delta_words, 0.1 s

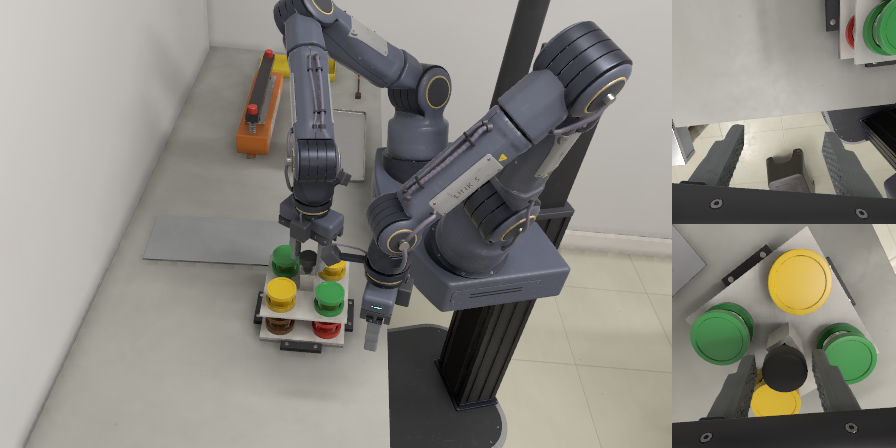R 11 806 844, 0 100 0, 85 0 -53, 46. L 127 780 663, 0 100 0, 25 0 97, 66. Base. Camera 962, 5 65 76, 100 -8 0

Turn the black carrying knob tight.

R right 0 tipaway 0 close 20 L right 0 B500500500
